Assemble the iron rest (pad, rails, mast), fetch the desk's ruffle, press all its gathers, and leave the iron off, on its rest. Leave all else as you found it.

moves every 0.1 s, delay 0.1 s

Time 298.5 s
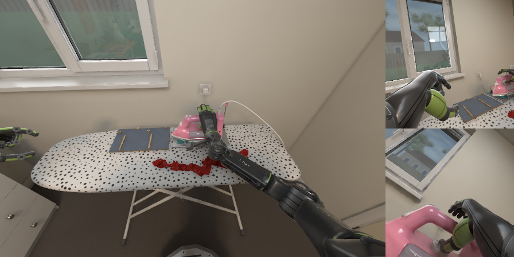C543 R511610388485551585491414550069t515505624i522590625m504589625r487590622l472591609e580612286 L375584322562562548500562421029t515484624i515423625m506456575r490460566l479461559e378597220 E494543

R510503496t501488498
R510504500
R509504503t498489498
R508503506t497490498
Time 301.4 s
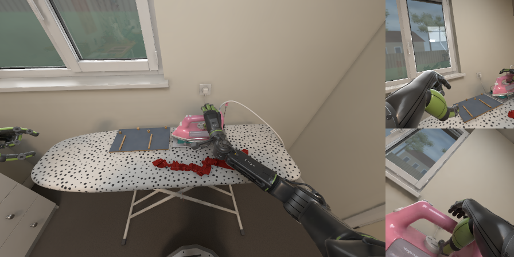C543 R516610389485552584491414551071t516503622i522590625m504589625r487590622l472591609e583612285 L375584322562562548500562421029t515484624i515423625m506456575r490460566l479461559e378597221 E494543

R501494496
R499495487
R497496479501500500500t502503502
R497496475t504508504
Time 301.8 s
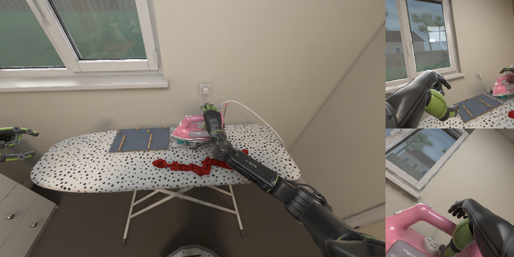C543 R515608384485552584491414551078t511496620i522590625m504589625r487590622l472591609e584613282 L375584322562562548500561421029t515484624i515423625m506456575r490460566l479461559e378597220 E494543

R499494473t504509503
R502491469500501501500t502506502e512501489
R509489469499502503500t501509501i499489500m500490500r500490500l500494501
R519487475497504507500t501503501i499497500m500499500r500493500
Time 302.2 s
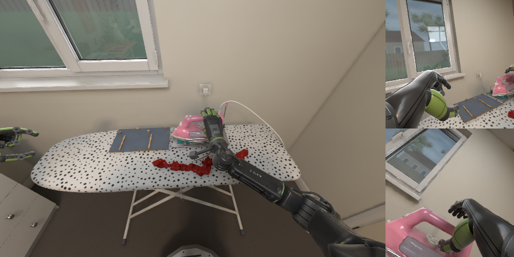C543 R516605372485551585493414551067t515505624i521588625m504587625r487588622l472590609e589614277 L375584322562562548500562421029t515484624i515423625m506456575r490460566l479461559e378597220 E494543

R528487482495506511500t501512500i499493500m500497500r500493500l500494500
R534487487495507513500t500504500i500495500m500495500r500495500l500496500
R536488489494508514500t500504500i500495500m500495500r500495500l500496500e517496487
R537487490494509515500t500503500i500496500m500495500l500496500e517495489
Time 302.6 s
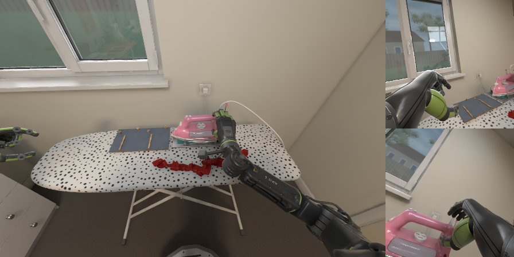C543 R528600365484555582514419557052t515513624i521579625m504581625r487579622l472582609e596613271 L375584322562562548500562421029t515484624i515423625m506456575r490460566l479461559e378597220 E494543

R538487489494509515500t500505500i500497500m500499500e517494488
R537487489494508515500t501518497i500491499m500496499l500499500e517494488
R537487489494508515500t500502500i500498500m500499500e516492488
R537488489494509515500t500497500i500502500m500498500e516491489
